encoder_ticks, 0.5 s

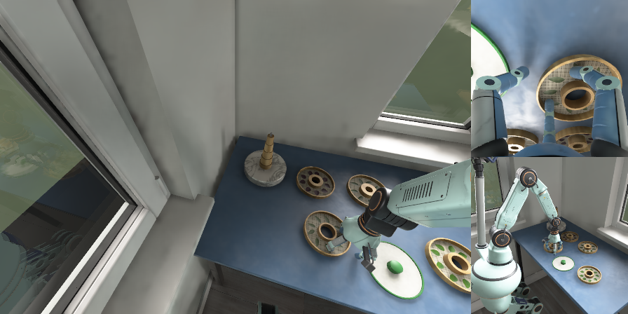R joints 11 16 131 5 23 -73, 323 -66 799, -1 0 -100, 53 85 0, 74, tips 0 -45 147, 39 22 147, -39 22 147. Torso joints 190. Base. Camera 53 229 1437, 64 16 -75, 24 -97 0
2169,2226,3539,2107,2314,1215,74,0,-45,147,39,22,147,-39,22,147,190,0,0,2048

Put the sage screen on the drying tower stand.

2169,2226,3539,2107,2314,1215,89,0,-26,149,57,32,147,-56,32,147,190,0,0,2048
